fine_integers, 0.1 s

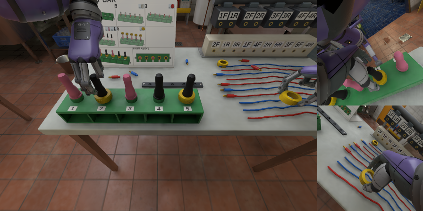R 481 -436 881, 0 0 -100, 97 25 0, 45, tips 15 16 124, 24 76 126, 6 76 125, -10 42 56. L 478 179 948, 0 1 -100, 100 5 0, 76, tips 15 -1 125, 24 -92 126, 6 -92 125, -10 -40 66. Base. Head 0 50. Camera 198 0 1169, 64 0 -77, 0 -100 0
48122,-43602,88057,-19235,-24789,4,4465,1459,1614,12430,2427,7599,12567,590,7560,12497,-994,4215,5600,47784,17881,94836,-21581,-22705,-90,7590,1483,-115,12486,2355,-9180,12568,640,-9230,12528,-991,-3986,6573,0,0,0,5,8741

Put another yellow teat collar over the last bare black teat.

48134,-43610,91089,-19226,-24786,15,2958,1593,3190,12132,2280,6752,12364,589,6926,12330,-989,4133,5647,47768,17890,98477,-21557,-22692,-87,7648,1464,-120,12488,2351,-9200,12566,635,-9267,12529,-991,-3986,6583,14,-15,-5,-3,8743
